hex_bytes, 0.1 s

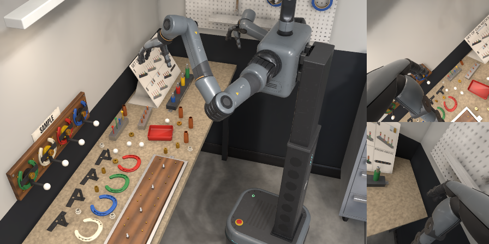R 260 1177 2210, 0 100 0, -45 0 89, 96, tips 17 -13 122, 29 106 123, 6 107 125, -13 40 67. L -140 887 1516, 0 100 0, 88 0 -48, 96, tips 17 13 122, 29 -106 123, 6 -107 125, -18 -107 121. Base. Camera 2318, -2 63 78, 100 3 0

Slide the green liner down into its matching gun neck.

80080080080080080000080080080080080080080080080080080080080080080080080080000080080080080080080080080080080080080080080081C
